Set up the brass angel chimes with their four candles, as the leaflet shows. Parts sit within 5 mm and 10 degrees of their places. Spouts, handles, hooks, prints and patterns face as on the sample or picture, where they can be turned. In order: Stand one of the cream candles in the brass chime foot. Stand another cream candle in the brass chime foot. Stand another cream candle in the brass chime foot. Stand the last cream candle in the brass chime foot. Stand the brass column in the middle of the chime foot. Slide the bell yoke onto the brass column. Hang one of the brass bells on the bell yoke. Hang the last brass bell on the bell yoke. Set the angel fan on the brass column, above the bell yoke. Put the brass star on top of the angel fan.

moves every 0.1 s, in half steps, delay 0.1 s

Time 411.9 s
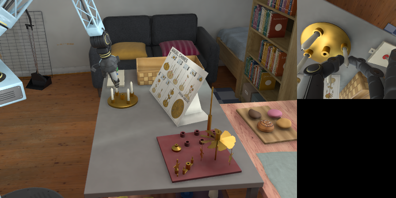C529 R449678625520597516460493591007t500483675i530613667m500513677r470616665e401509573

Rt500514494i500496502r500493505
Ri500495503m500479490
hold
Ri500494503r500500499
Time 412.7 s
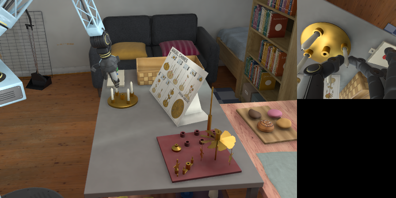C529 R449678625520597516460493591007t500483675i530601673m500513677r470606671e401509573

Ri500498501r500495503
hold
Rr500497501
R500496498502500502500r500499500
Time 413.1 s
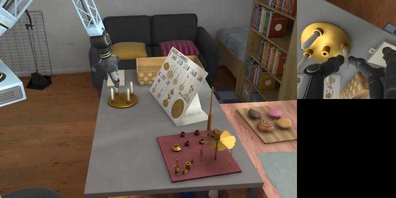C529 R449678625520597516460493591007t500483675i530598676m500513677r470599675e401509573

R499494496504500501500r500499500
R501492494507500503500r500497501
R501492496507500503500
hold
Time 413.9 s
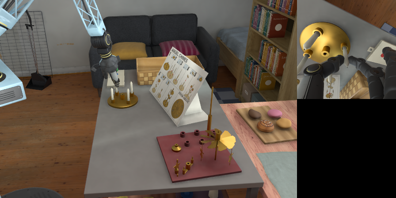C529 R449677624518596520460488591007t500483675i530598675m500513677r470595676e405508567

R500502498t500519491m500472486
R500506498t500520491m500471485
R500510498
R500514498
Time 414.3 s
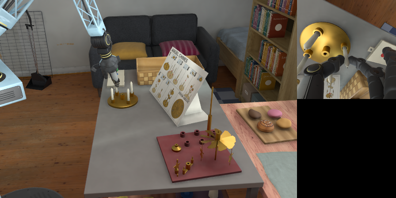C529 R449677624518596520460488591006t500484675i530598675m500513677r470595676e405509567

R500518498
R500522498
R500524498
R499524496
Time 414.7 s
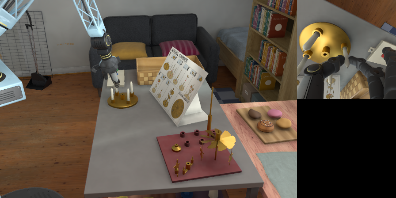C529 R449678624519596521460488591006t500485674i530598675m500513677r470595676e405509568

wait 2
R498518498
hold
R498520498t500514494m500477489
R498510498t500505498m500492497
R498502498t500499500m500500501
R498500500
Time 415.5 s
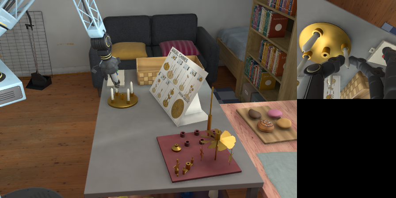C529 R449679624519596521460488591007t500485674i530598675m500515677r470595676e405510569

Rt500499500m500499500
Rt500499500m500500499
R500500498t500497500m500502499
Rt500492500i500509495m500508499r500510495
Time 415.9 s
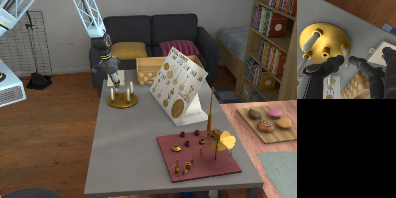C529 R449679624518596520460488591011t500482674i530598675m500516677r470595676e405510568

R500496500t500487501i500515491m500513500r500517491
R500484500t500486501i500516490m500513501r500517490
R504466497t500486501i500514490m500512501r500516489
R510444488502498498500t500487501i500511491m500511501r500513490
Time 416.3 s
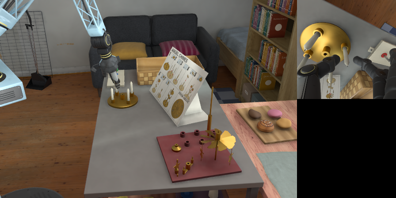C529 R449676624518596520460488591036t500470675i530613666m500529677r470612667e405509567

R521430477501496496500t500490501i500509493m500509501r500510492
R542438453501494494500t500494500i500506495m500506500r500506495
R559458435503494493500
R570480423503494493500i500501499
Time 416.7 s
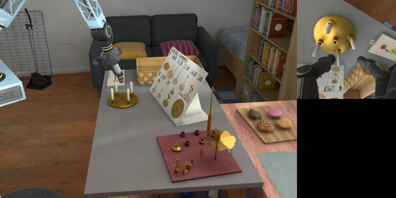C529 R455663616521595522457489589057t500459676i530624657m500539678r470624658e403501555

R571492421501494496500
R571498421501494496500
R573500420503496493500
R571500421503496493500
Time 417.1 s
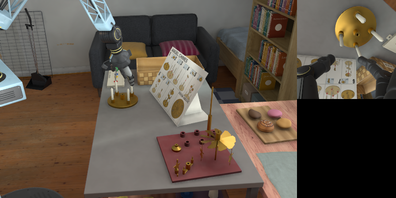C529 R471661599524594524452490587059t500458676i530624657m500540678r470624657e410501538

R569498421503496495500
R573498419503496495500
R573498419503496493500
R571500421501494494500
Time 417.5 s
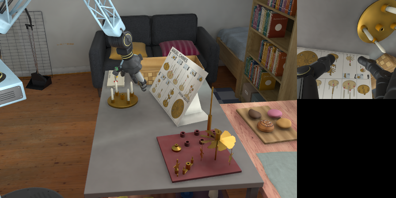C529 R486661582527593527449490586059t500458676i530625657m500540678r470624657e417504519

R571498421501494494500
R571500419503496493500
R571498421503496493500
R571498421503496493500
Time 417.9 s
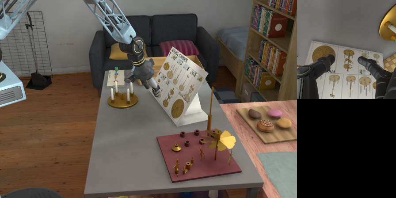C529 R502661565530591529445492583059t500458676i530625657m500540678r470624657e422511498

R573500420503496495500
R571500419503496495500
R571498421503496493500
R571498421503496493500
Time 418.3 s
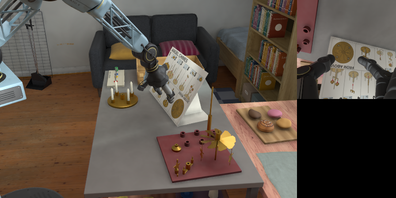C529 R517661548531590531442492581059t500458676i530625657m500540678r470624657e425521477

R571500421503496493500
R571500419505496493500
R571498419505496493500
R571498419503496493500
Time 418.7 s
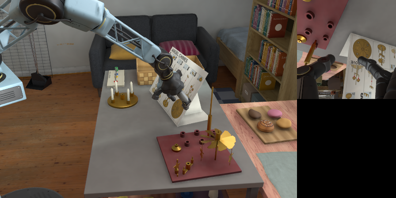C529 R532660531534588535439492579059t500458676i530625657m500540678r470624657e426535459

R571500421503496493500
R568500425503496493500
R561500430503496493500
R547500449
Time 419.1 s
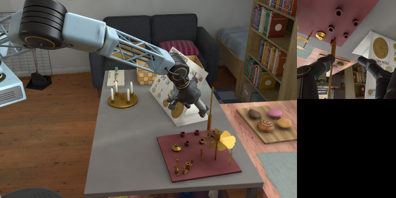C529 R547660514536585538436493576059t500458676i530625657m500540678r470624657e427550447

R530500467
R514498486500500498500
R503500495
hold
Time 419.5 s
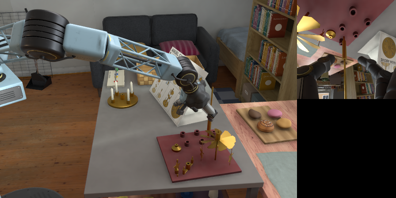C529 R553660508536585539435493575059t500458676i530625657m500540678r470624657e428558444

hold
R512504510t500501500m500499500
R528510522t500505500m500495500
R541522534t500508500m500492500
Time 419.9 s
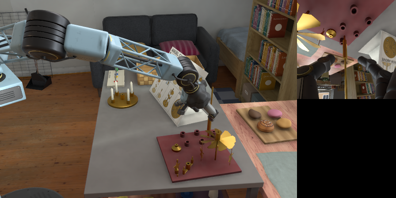C529 R555661509537585539435494576058t500458676i530625657m500540678r470624657e428558444

R544534538t500511500m500489500
R528540524t500512500m500489500
R511538508t500512500m500489500
R500520500t500512500m500489500
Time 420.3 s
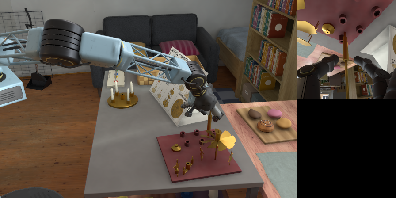C529 R562668515536585539435493575034t500470676i530625657m500527678r470624657e436566452

R498506500t500512500m500488500
Rt500503499m500496499
Rt500509497i500495504m500486495r500495504
Rt500516493i500493506m500476488r500493506
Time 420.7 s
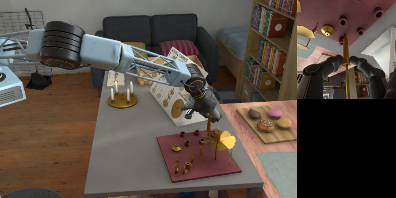C529 R562670515537585539435494576015t500480676i530624657m500518678r470624657e436567452

R500500500t500520491i500492506m500470485r500492506
Ri500492506m500472486r500492506
Rt500520491i500492506m500471486r500492506
Ri500492505r500492505
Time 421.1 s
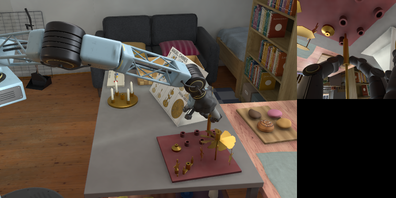C529 R562670515537585539435494576010t500482675i530615665m500515677r470614665e436567452

Ri500492505r500492505
Ri500492505r500492505
Ri500492505r500492505
Ri500492505r500492504
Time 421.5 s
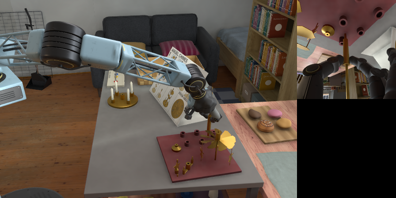C529 R562670515537585539435494576010t500482675i530605671m500515677r470604672e436567452

Ri500493503r500494503
R500496500r500495502
R500484500e495496495
R500468500i500498501r500497501
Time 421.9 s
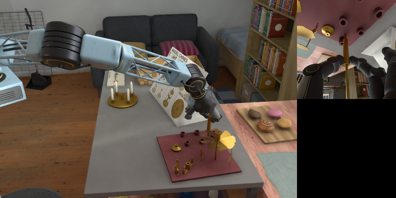C529 R562669515537585539435494576010t500482675i530596675m500515677r470597675e436567452

R500458500
R496450503
R486446512500508500500
R470444527500514500500
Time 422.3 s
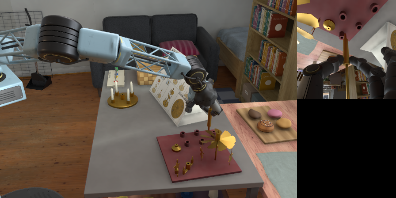C529 R562660515537585538435494576010t500482675i530595676m500515677r470595676e435563451

R449452550500518500500e474410518
R433466564500520500500e473400534
R423478570500518500500e476392556
R420484572500518502500e477398566
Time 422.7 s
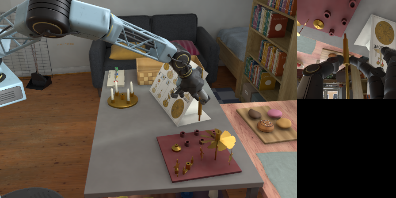C529 R550652526543584533447494584010t500482675i530595676m500515677r470595676e429544456

R422488572500518502500e479414566
R427490567498518502500e480424570
R431490565498516502500e480424584
R434490562500514502500e479426592
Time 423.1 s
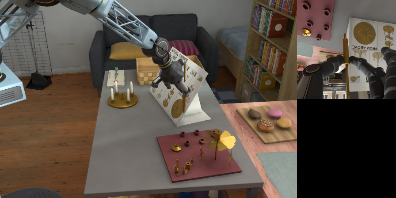C529 R534650541546584527459494591010t500482675i530595676m500515677r470595676e425524471

R436490560500514500500e476434595
R439492555498514500500e475442593
R443492551498514502500e475452589
R446492548500514502500e475460578
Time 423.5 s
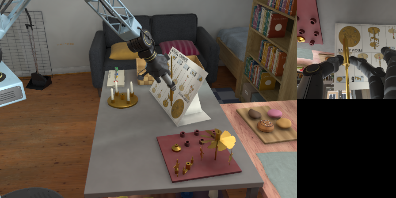C529 R521648553549584522468494595010t500482675i530595676m500515677r470595676e419509492

R446492548500514502500e473466567
R443492551500514502500e477474548
R441492553500514500500e481482533
R436492558500516500500e482482531
